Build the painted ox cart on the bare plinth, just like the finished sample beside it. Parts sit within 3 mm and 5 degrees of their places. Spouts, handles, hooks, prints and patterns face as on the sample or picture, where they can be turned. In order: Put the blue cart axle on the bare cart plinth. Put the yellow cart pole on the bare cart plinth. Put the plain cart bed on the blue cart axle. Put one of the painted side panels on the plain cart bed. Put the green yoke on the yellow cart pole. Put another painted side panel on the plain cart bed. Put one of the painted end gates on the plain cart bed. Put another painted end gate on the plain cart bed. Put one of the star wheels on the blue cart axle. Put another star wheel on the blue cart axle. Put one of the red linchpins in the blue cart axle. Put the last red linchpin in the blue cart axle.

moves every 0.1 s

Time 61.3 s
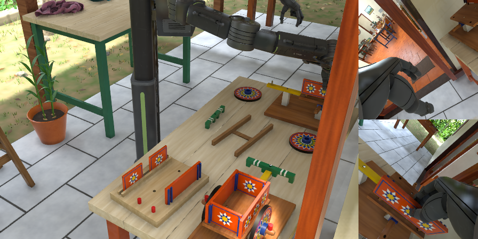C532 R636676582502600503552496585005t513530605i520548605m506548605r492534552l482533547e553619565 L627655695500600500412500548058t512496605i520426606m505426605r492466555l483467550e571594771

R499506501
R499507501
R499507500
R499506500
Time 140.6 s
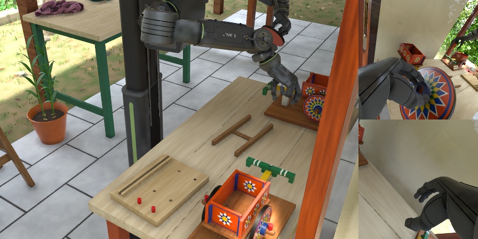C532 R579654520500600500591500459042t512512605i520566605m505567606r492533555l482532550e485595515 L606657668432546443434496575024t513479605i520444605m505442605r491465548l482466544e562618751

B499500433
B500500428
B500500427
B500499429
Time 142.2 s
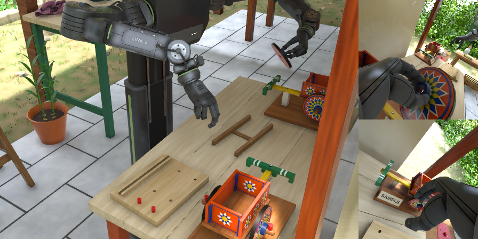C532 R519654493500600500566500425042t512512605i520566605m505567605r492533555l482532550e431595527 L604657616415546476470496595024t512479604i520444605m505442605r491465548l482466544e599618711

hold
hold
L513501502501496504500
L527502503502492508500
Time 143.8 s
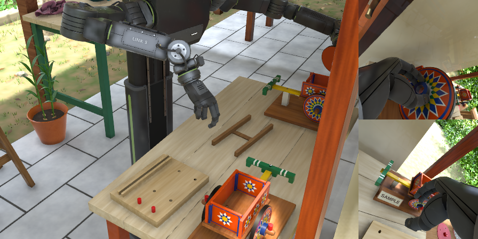C532 R519655493500600500566500425042t512512605i520566605m505567605r492533555l482532550e431595527 L660667620432502426436449557024t513479605i520444605m505442605r491465548l482466544e606635692

L508567505506477522500e487536500
L500568503505479520500e484537502
L496566502504481517500e484537500
L495555499503487512500e485533494
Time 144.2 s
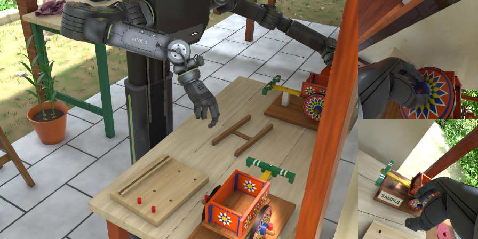C532 R519654493500600500566500425042t512512605i520566605m505567605r492533555l482532550e431595527 L661688620452494413438432539024t513479605i520444605m505442605r491465548l482466544e602648692

L494541497502492507500e489527491
L495525497
L497512498
hold
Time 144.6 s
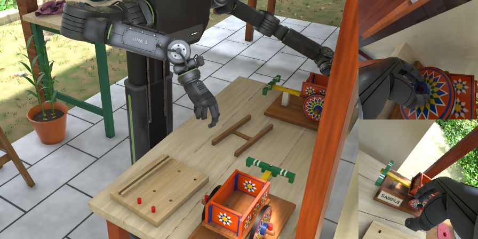C532 R519655493500600500566500425042t512512605i520566605m505567605r492533555l482532550e431595527 L660697619456493410439429535024t513479605i520444605m505442605r491465548l482466544e599655689

hold
hold
L499500500498500497500
L499500500496499495500
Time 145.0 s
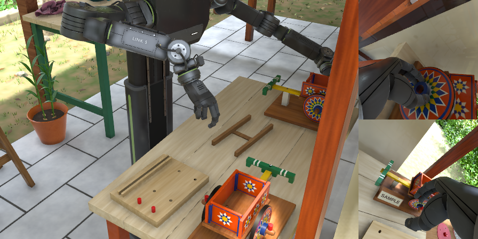C532 R519655493500600500566500425042t512512605i520566605m505567605r492533555l482532550e431595527 L660697619456493410438430536024t513479605i520444605m505442605r491465548l482466544e599655689

L499501500494499493500
L499501500493498493500t500492498i499502500e493513497
L498501499493499493500
L497501498494499494500
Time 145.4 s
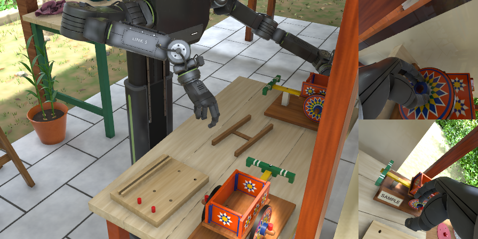C532 R519655493500600500566500425042t512512605i520566605m505567605r492533555l482532550e431595527 L660697619457489410432439540024t513479604i520444605m505442605r491465548l482466544e597658688

L496501496e494510498
L495500494e494509500
L493500491
L491500488499500500500
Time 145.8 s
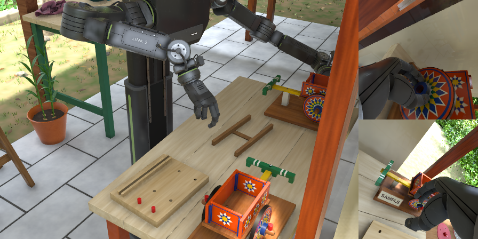C532 R519654493500600500566500425042t512512605i520566605m505567606r492533555l482532550e431595527 L658697616457488410430441541024t513479604i520444605m505442605r491465548l482466544e595661688

L489500485e493508502
L488500484e493508502
L488501484
L490501486
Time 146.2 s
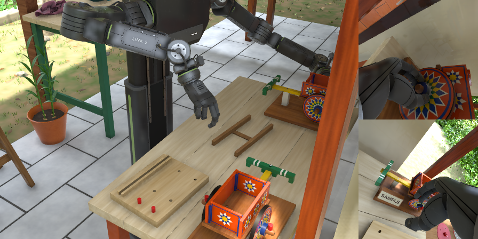C532 R519654493500600500566500425042t512512605i520566605m505567605r492533555l482532550e431595527 L655697611457488411431441542024t513479604i520444605m505442605r491465548l482466544e593663689

L493501491
hold
L498500499
hold
hold
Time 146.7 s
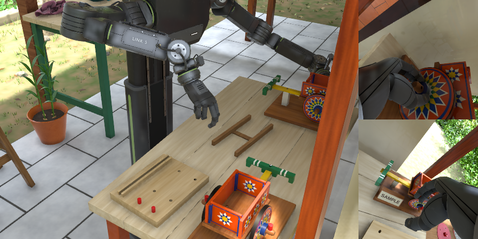C532 R519655493500600500566500425042t512512605i520566605m505567605r492533555l482532550e431595527 L654697609457488411431441541024t513479604i520444605m505442605r491465548l482466544e592664689

hold
Rt500499500i500501500m500499500
Rt500494500i499507501m499491496
Rt500487500i496515500m499478483
Rt500481499i495519499m500472467
Rt501482498i495516497m501480463
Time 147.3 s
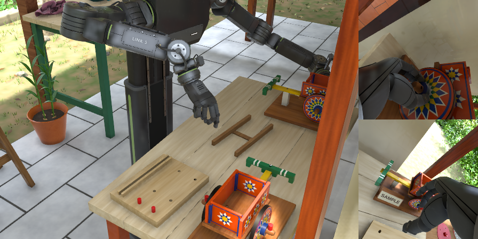C532 R519655493500600500566500425049t512501605i517580606m504545590r492533555l482532550e431595527 L654697609457488411431441541024t513479604i520444605m505442605r491465548l482466544e592664689

Rt500488498i496509498m501491474
Rm500499489 Lt499493498
Rm500500496
Rm500500498
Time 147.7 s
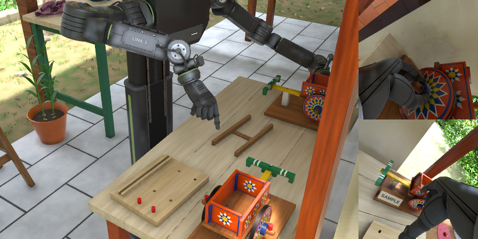C532 R519655493500600500566500425062t512489603i513589604m505537564r492533555l482532550e431595527 L654697609457488411431441541024t512479604i520444605m505442605r491465548l482466544e592664689

R495504497t500510501i500495501 Lt500496500i500501500m500503500
R488512491t500512501i500489501e490518499 Lt501500500i500499500m500501500
R478521482501500499500t500512501i500489501e481531500 L500501502t501501500m500499500
R468531474502500498500t500512500i500488500e477537502 L500501502t500501500i500498500m500498500
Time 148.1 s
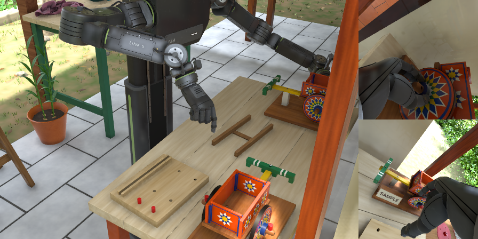C532 R517657490500600500566500425046t512500604i513579605m505537563r492533555l482532550e429600526 L654697609457488411431441541026t513481604i520443605m505441605r491465548l482466544e592664689

R461536468t500513500i500487500e475538505 L503501507t500502500i500497500m500497500
R458539465501501498500t500513500i500487500 L507501516t500503500i500497500m500497500
R457540464501501498500t500512500i500487500 L511498524503501497500t500507500i500492500m500493500r500501502l500501502
R457541464502501498500t500510500i500489500 L513492530508503493500m500495500r500501504l501502503
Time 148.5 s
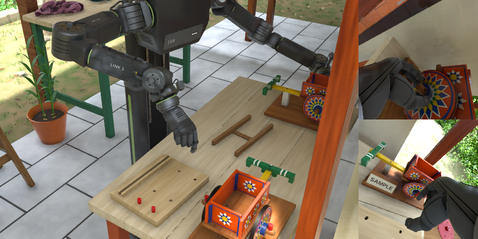C532 R504670479503600503566500425024t512514604i513565605m505537562r492533555l482532550e421610528 L656697613457489411430441541033t513484604i520439605m505437605r491465548l482466544e593663689

R457541464502500498500t500508500i500496500 L511483529514505487500r500501503l501502503
R457541463501500498500t501502500i500496500 L506474525520507482500l501500503
R458541465501501498500t501502500i500497500 L501467520524509478500r500500502
R462542468501501498500t500502499i500495499 L498464517527509475500l500500503
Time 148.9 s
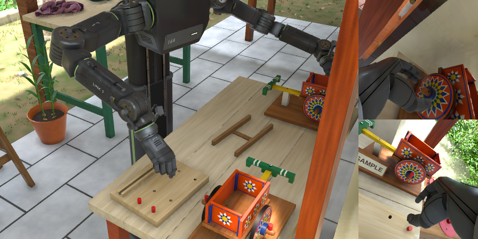C532 R490683467505600505566501425015t513520605i513558605m505537562r492533555l482532550e420615529 L659690622451515414423447535042t513488604i520434605m505434605r491466552l482467548e596653698

R470540475t500501500i500499500 L496463515527510475500l500500502
R481535484t500503500i500498500 L496464514527510475500r500500502
R490526492t501507499i501494499m500500498r500501498l500501499 L496464514527510475500
R496515497t500501500i500499500m500499500r500501500l500500501 L496464514528510475500
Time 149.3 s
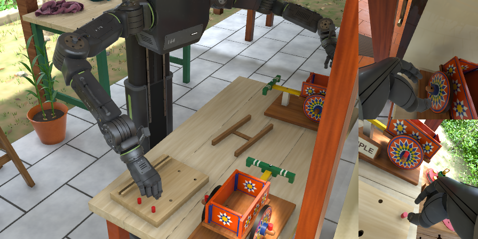C532 R482695461506600506565501424010t513524604i513555605m505537562r492533555l482533549e423619527 L658679627453554431413461529042t513488604i520434605m505434605r491466554l482467550e599632708

R498507499t499498500i499502500m500500501l500500501 L495464514528511475500r500500501
Rt499496501i499504501m500500501r500500501 L495464514527511475500
L495465514527510475500
L494466513527510475500e493444501
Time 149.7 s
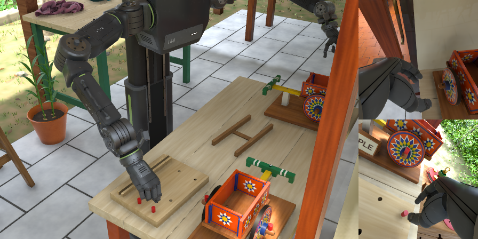C532 R482697460506600506565500424012t512522605i513557605m505537562r492534555l482533550e423620527 L657668633467584458407479530042t513488604i520434605m505434605r491466555l482467550e598611711

L494467513527510475500
L494467512526510476500
L495472511524509479500
L495478509519507483500
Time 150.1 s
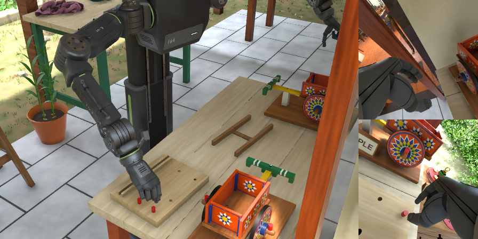C532 R482697460506600506565500424012t512522605i513557605m505537562r492534555l482533550e423620527 L656658638490599489407495537042t513488604i520434605m505434605r491466555l482467550e595594710

L497486507513504488500
L498493504
hold
hold
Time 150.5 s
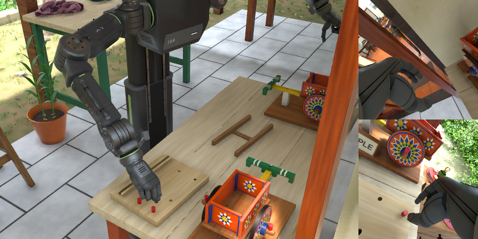C532 R482697460506600506565500424012t512522605i513557605m505537562r492534555l482533550e423620527 L656654639500600500408500540042t513488604i520434605m505434605r491466555l482467550e594588709

hold
R500508501
R500516501
R500523501500500499500
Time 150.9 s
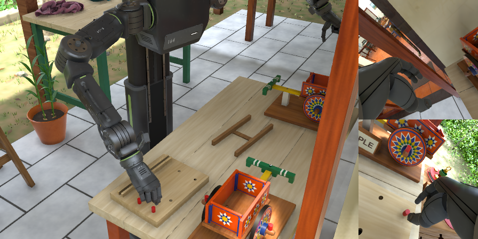C532 R482700460506600506565501424012t512522605i513557605m505537562r492534555l482533550e424620527 L656654640500600500408500540042t513488604i520434605m505434605r491466555l482467550e594588709

R500525500t500505500i500497500
R500524500t500507500i500495500
R499520500i500495500
R500513501t500506500i500494500
